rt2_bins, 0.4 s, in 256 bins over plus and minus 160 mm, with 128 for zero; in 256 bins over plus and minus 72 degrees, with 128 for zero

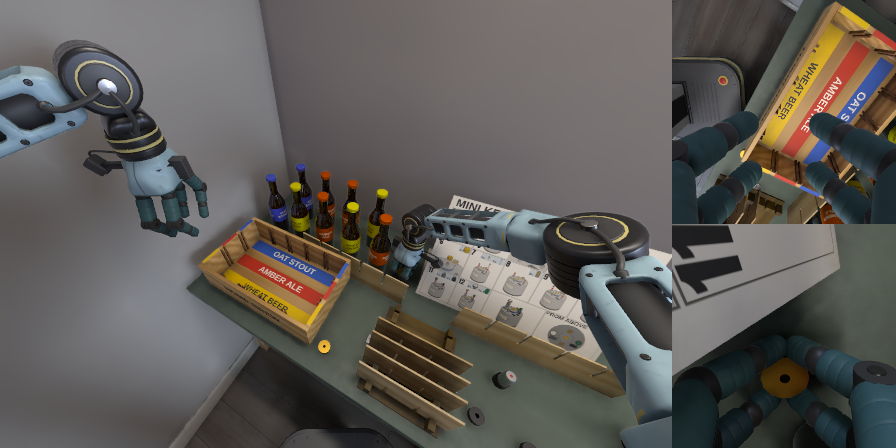R 553 -208 738, 0 0 -100, -75 66 0, 0, tips 19 -5 131, 19 8 131, -19 9 131, -19 -10 131. L 438 264 1072, 0 0 -100, 100 0 0, 30, tips 18 23 131, 19 -23 131, -19 -23 131, -19 23 131. Base. Head 0 45. Camera 135 0 1367, 70 0 -71, 0 -100 0

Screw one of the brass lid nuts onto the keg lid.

0 128 128 128 128 128 128 255 128 132 126 128 122 125 128 122 125 128 134 125 128 128 128 128 128 128 184 128 128 128 128 128 128 128 128 128 128 128 128 128 128 128 128 128
